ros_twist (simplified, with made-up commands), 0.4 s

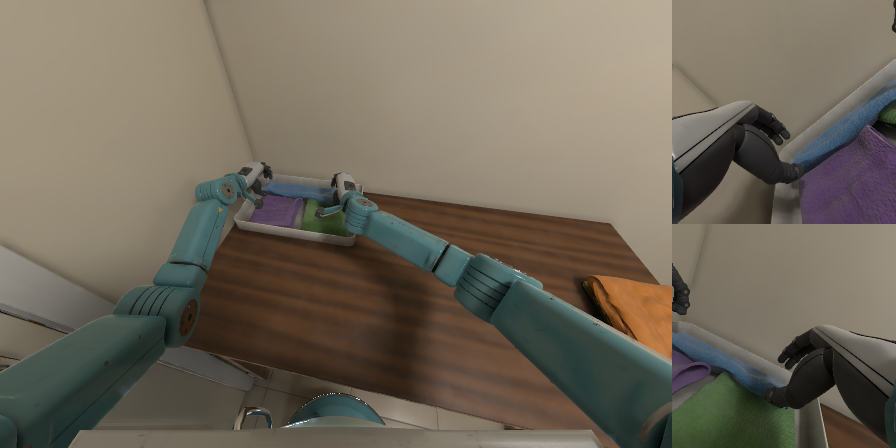R 691 6 885, 52 33 -79, 85 -15 50, 43, tips 15 18 124, 21 76 125, 4 76 125. L 736 229 885, 48 -12 -87, -85 15 -50, 43, tips 15 -18 125, 21 -76 125, 4 -76 125. Base. Head 0 49. Camera 149 0 1354, 66 0 -75, 0 -100 0

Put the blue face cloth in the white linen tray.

right_twist: {linear: {x: -0.002, y: 0.001, z: 0.088}, angular: {x: 0.00, y: 0.00, z: 0.00}}
right_gripper: {position: 0.043}
right_thumb: {thumb_x: 0.000, thumb_y: 0.000, thumb_z: 0.000}
right_index: {index_x: 0.000, index_y: 0.000, index_z: 0.000}
right_middle: {middle_x: 0.000, middle_y: 0.000, middle_z: 0.000}
left_twist: {linear: {x: -0.003, y: 0.000, z: 0.086}, angular: {x: 0.00, y: 0.00, z: 0.00}}
left_gripper: {position: 0.044}
left_thumb: {thumb_x: 0.000, thumb_y: 0.000, thumb_z: 0.000}
left_index: {index_x: 0.000, index_y: 0.000, index_z: 0.000}
left_middle: {middle_x: 0.000, middle_y: 0.000, middle_z: 0.000}
cmd_vel: {linear: {x: 0.000, y: 0.000}, angular: {z: 0.000}}
head: {pan: 0.00, tilt: 0.00}
